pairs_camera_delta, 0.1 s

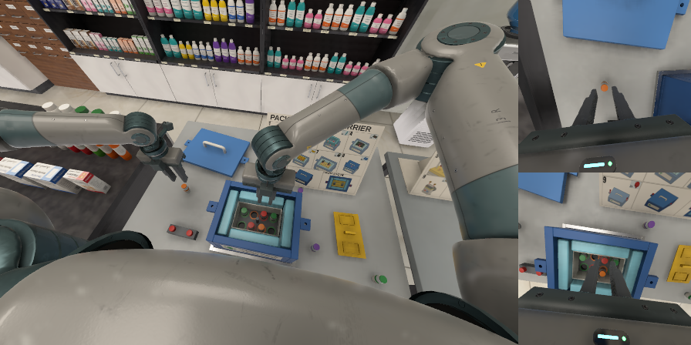R 20 88 565, -3 53 85, 98 17 -8, 24. L -314 22 678, 0 53 85, 100 8 -5, 36. Base. Camera 695, 0 -53 -85

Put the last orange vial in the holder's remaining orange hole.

R: position x=+87 y=-9 z=-5 rotation rx=-0.2 ry=+0.4 rz=-0.2 | L: position x=-4 y=+10 z=+12 rotation rx=+0.3 ry=-0.1 rz=-0.2 | base forward=+0 left=+0 turn_left=+0.0
